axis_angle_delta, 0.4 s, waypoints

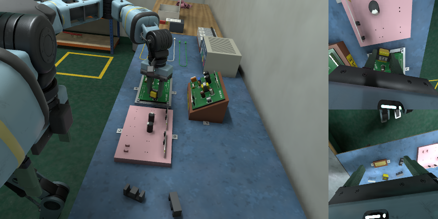R 317 -181 221, 0 0 -100, 0 100 0, 110. L 468 327 64, 0 0 -100, -91 41 0, 35. Base. Camera 499 -446 545, 2 81 -59, 99 5 9

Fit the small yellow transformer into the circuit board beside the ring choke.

right position: 0.0 0.0 0.0
left position: 0.0 6.6 0.1; rotation: -0.01 0.00 -1.00 31.8; gripper: 2.9
base: 0.0 0.0 0.0
